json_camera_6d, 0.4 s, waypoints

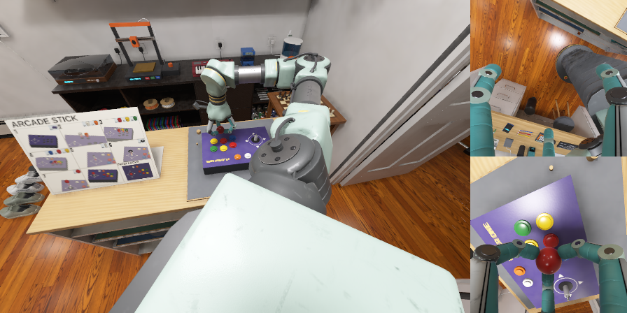R -63 -108 682, -1 62 79, 68 -57 46, 29, tips 0 -22 131, 20 11 132, -20 10 131. L -432 148 52, 0 62 79, 46 -70 55, 142, tips 0 82 147, 71 -41 147, -71 -41 147. Base. Head -62 52. Camera 605, 0 -62 -79
{"right": {"position": [-0.063, -0.108, 0.682], "rotation": [-0.730, -0.542, 0.416, 0.683, -0.570, 0.456], "gripper": 0.029, "thumb": [0.000, -0.022, 0.131], "index": [0.020, 0.011, 0.132], "middle": [-0.020, 0.010, 0.131]}, "left": {"position": [-0.432, 0.148, 0.052], "rotation": [-0.887, -0.363, 0.284, 0.461, -0.699, 0.547], "gripper": 0.142, "thumb": [0.000, 0.082, 0.147], "index": [0.071, -0.041, 0.147], "middle": [-0.071, -0.041, 0.147]}, "base": [0.000, 0.000, 0.000], "head": [-1.089, 0.904]}

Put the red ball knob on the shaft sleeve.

{"right": {"position": [-0.002, -0.111, 0.685], "rotation": [-0.916, -0.318, 0.244, 0.401, -0.717, 0.570], "gripper": 0.014, "thumb": [0.000, -0.017, 0.128], "index": [0.012, 0.006, 0.127], "middle": [-0.012, 0.006, 0.127]}, "left": {"position": [-0.432, 0.148, 0.052], "rotation": [-0.887, -0.364, 0.283, 0.461, -0.699, 0.547], "gripper": 0.142, "thumb": [0.000, 0.082, 0.147], "index": [0.071, -0.041, 0.147], "middle": [-0.071, -0.041, 0.147]}, "base": [0.000, 0.000, 0.000], "head": [-1.087, 0.904]}
